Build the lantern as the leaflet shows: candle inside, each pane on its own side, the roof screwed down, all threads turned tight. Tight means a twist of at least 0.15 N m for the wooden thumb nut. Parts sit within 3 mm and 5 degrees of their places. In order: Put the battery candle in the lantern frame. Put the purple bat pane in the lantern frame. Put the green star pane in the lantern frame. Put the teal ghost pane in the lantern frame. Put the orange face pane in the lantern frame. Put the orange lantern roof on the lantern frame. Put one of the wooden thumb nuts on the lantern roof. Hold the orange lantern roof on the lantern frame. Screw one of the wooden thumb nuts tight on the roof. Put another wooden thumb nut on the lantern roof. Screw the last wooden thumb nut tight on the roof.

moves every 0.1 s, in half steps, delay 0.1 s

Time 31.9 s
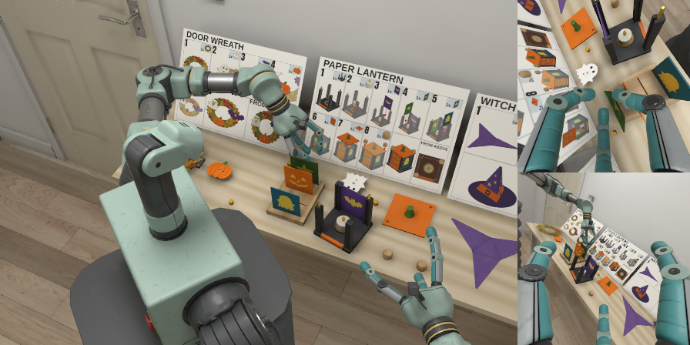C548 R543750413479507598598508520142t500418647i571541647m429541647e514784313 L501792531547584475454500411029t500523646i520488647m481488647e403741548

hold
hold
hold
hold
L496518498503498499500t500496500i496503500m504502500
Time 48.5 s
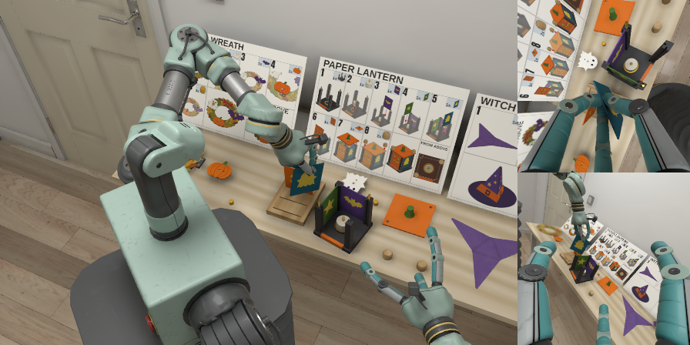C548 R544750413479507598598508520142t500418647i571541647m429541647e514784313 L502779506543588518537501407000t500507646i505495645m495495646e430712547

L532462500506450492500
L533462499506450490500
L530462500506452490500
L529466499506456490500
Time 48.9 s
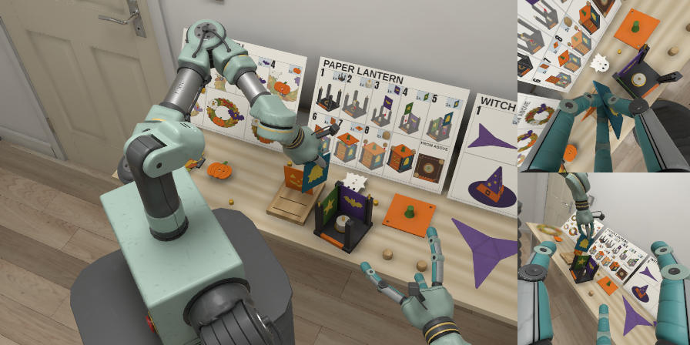C548 R544750413479507598598508520142t500418647i571541647m429541647e514784313 L507774506540586532561502421000t500507646i505495645m495495646e442707543

L524470499506462490500
L520476500506470492500
L513482501505478493500
L506488500502486496500
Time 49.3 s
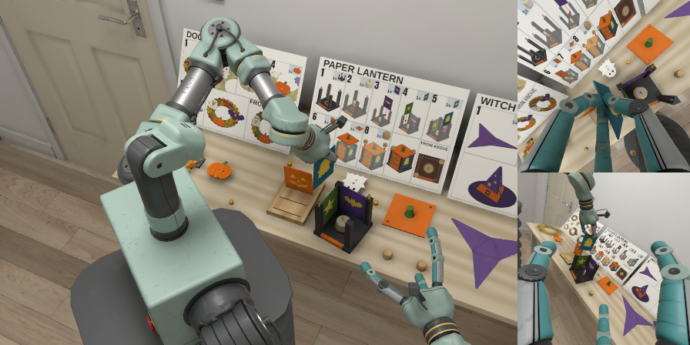C548 R544750413479507598598508520142t500418647i571541647m429541647e514784313 L512769506536582544576500435000t500507646i505495645m495495646e453703538

L502494501501492498500
hold
hold
hold
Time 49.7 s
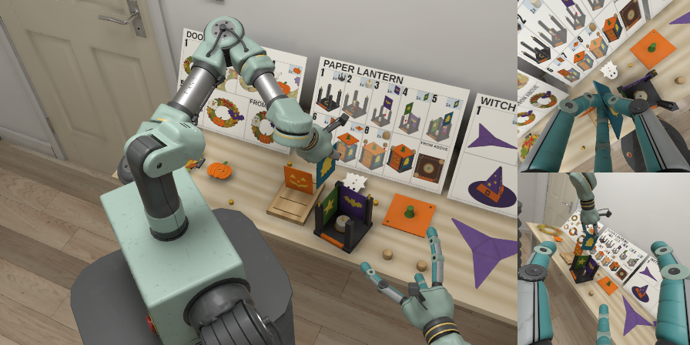C548 R544750413479507598598508520142t500418647i571541647m429541647e514784313 L512768507535582545579500438000t500507646i505495645m495495646e454702537

hold
hold
L497498501
L497498503
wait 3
L508498486
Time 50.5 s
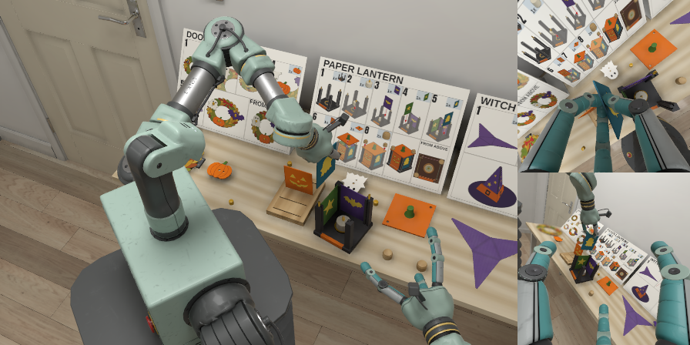C548 R544750413479507598598508520142t500418647i571541647m429541647e514784313 L512769507535582545579500438000t500507646i505495645m495495646e454702537

L523498471
L540498452499500497500
L551498439
L558498429
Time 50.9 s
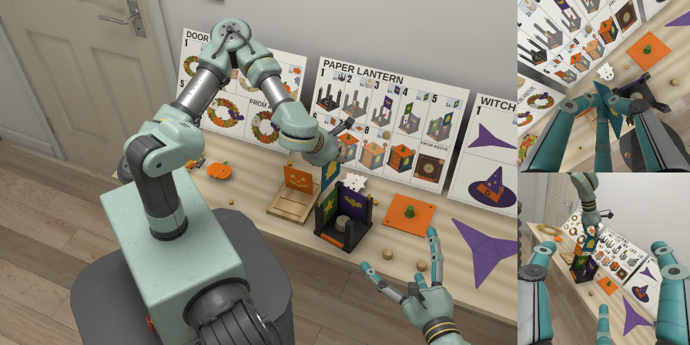C548 R543750413479507598598508520142t500418647i571541647m429541647e514784313 L516769502536582545579500438000t500507646i505495645m495495646e458702534

L561498428499500497500
L557498431
L550498438499500497500
L541498450
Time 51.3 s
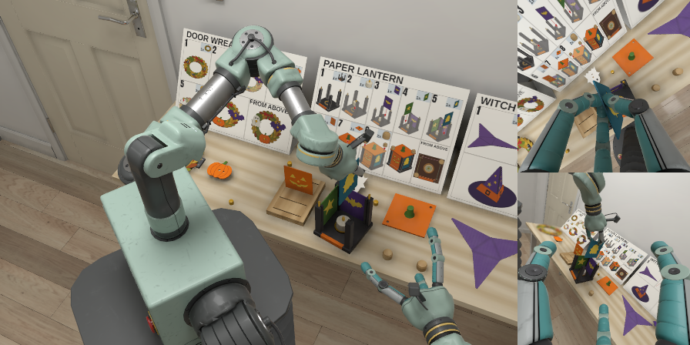C548 R544750413479507598598508520142t500418647i571541647m429541647e514784313 L527769490536582545579499438000t500507646i505495645m495495646e473702523

L531498463499500497500
L518498477
hold
hold
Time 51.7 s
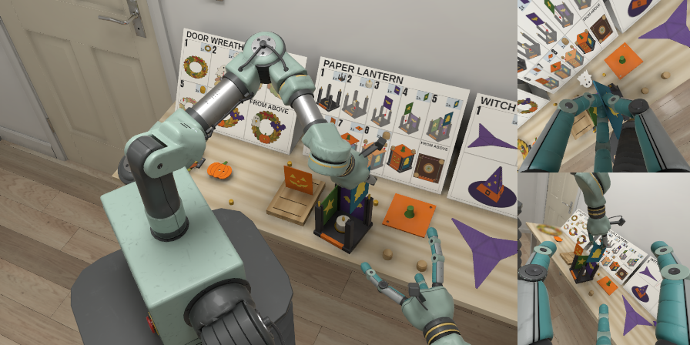C548 R544750413479507598598508520142t500418647i571541647m429541647e514784313 L531769485537582544579498438000t500507646i505495645m495495646e478702519

hold
hold
L497512501
L498528499
L498536499
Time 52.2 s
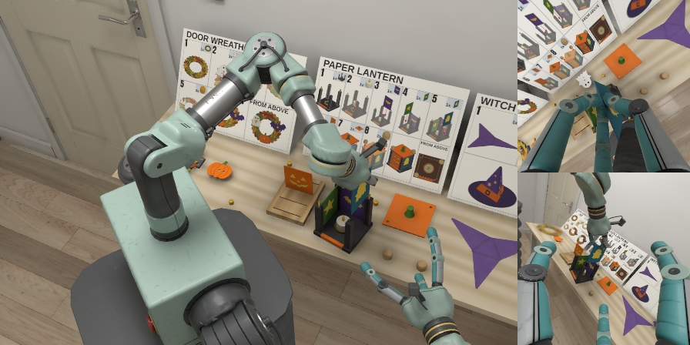C548 R544750413479507598598508520142t500418647i571541647m429541647e514784313 L531770485537582544579498438000t500507646i505495645m495495646e478703519

L498534499
L497526501499502497500e504514500
L497522501e503506499
Le503504499
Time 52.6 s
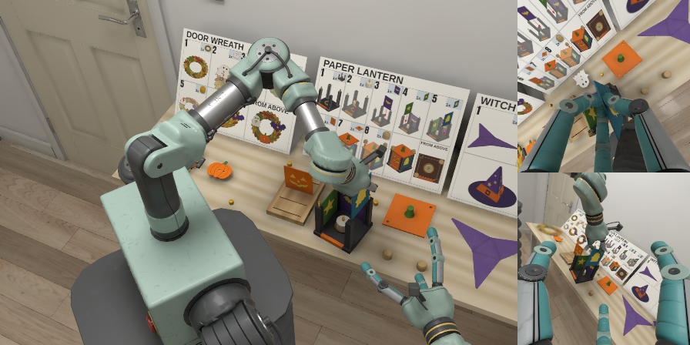C548 R544750413479507598598508520142t500418647i571541647m429541647e514784313 L532775485538582544578497438000t500507646i505495645m495495646e479706519

L497506501500500500500
hold
hold
hold
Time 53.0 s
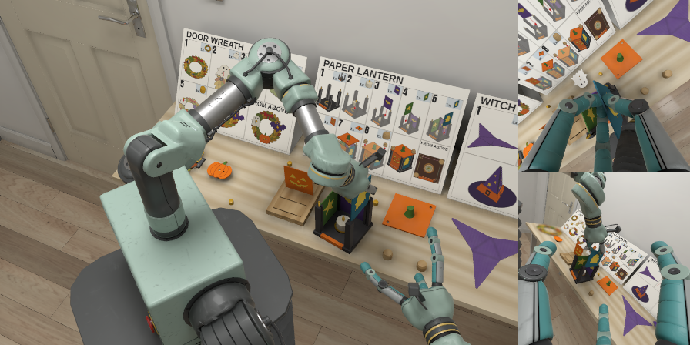C548 R544750413479507598598508520142t500418647i571541647m429541647e514784313 L532777485538581544578497438000t500507646i505495645m495495646e480706518

hold
L496516500
L496536500e509518495
L497562501e515528491
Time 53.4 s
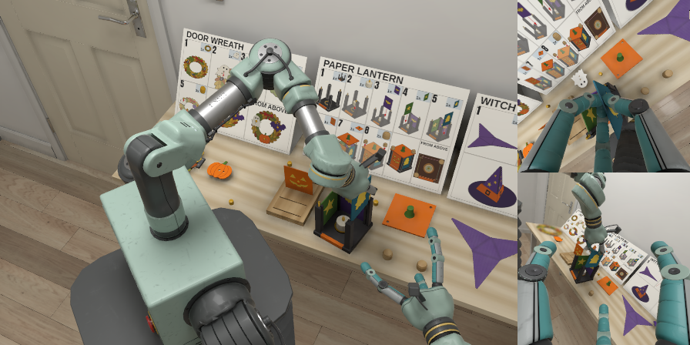C548 R544750413479507598598508520142t500418647i571541647m429541647e514784313 L532778485538582544578497438000t500507646i505495645m495495646e480706518

L497580501e516538492
L497586501e518554492
L497586501
L497572501
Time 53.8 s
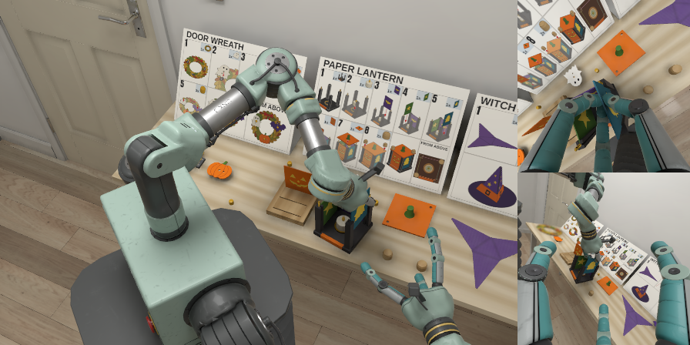C548 R544750413479507598598508520142t500418647i571541647m429541647e514784313 L532790485538582544578497438000t500507646i505495645m495495646e482711517

L497560501
L497542501
L497530501
L497516501
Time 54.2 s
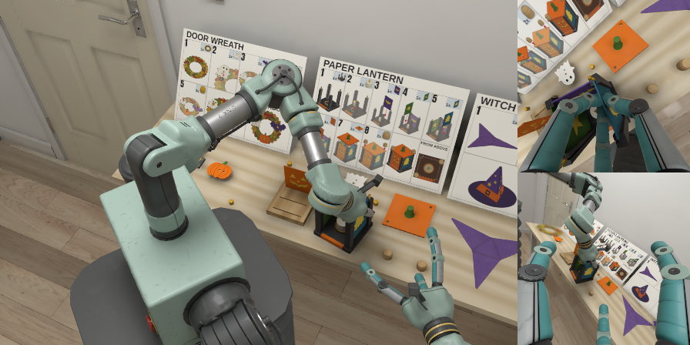C548 R544750413479507598598508520142t500418647i571541647m429541647e514784313 L532799485538581544578497438000t500507646i505495644m495495646e484719516

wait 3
Lt500484491i483511488m518512487
Lt500499500i499500500m501500500
Lt500501500i501499500m499499500
Lt500502499i502499499m498499499
